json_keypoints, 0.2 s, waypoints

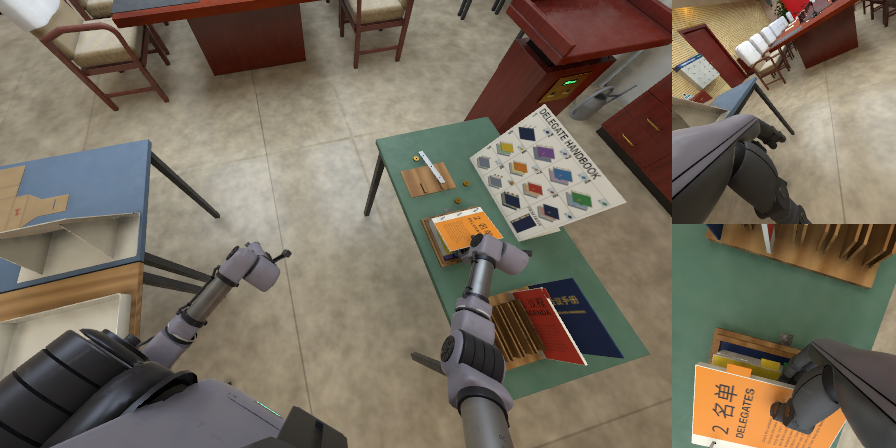R 672 -307 70, 82 26 -51, -48 -16 -86, 14, tips 15 31 124, 22 61 125, 5 58 123, -12 63 122, -32 64 109. L 292 339 76, 7 -1 -100, -31 -95 -1, 96, tips 15 12 123, 26 -105 124, 5 -106 125, -16 -106 122, -40 -102 103. Base. Camera 213 25 879, 35 17 -92, 43 -90 0
{"right": {"points": [573.2, -337.8, 131.4, 679.9, -304.0, 85.1, 663.4, -309.3, 55.7], "thumb": [14.6, 30.5, 124.1], "index": [21.7, 61.0, 125.1], "middle": [5.0, 58.3, 123.4], "ring": [-12.2, 62.8, 121.7], "little": [-31.6, 64.1, 109.3]}, "left": {"points": [283.7, 340.7, 195.4, 273.6, 283.9, 75.3, 309.8, 394.1, 76.1], "thumb": [15.0, 12.0, 123.1], "index": [25.9, -105.4, 124.4], "middle": [5.0, -106.2, 125.3], "ring": [-16.1, -106.4, 121.7], "little": [-39.7, -102.0, 103.2]}, "base": [0.0, 0.0, 0.000]}

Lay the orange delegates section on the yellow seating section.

{"right": {"points": [541.4, -348.1, 156.7, 639.9, -314.3, 94.4, 618.3, -323.3, 66.1], "thumb": [14.6, 32.3, 124.1], "index": [22.1, 61.1, 125.1], "middle": [5.0, 67.0, 126.2], "ring": [-12.3, 61.7, 121.8], "little": [-32.5, 66.5, 108.3]}, "left": {"points": [282.1, 341.0, 195.1, 271.7, 284.1, 75.0, 307.9, 394.3, 75.7]}, "base": [-0.1, 0.1, 0.000]}
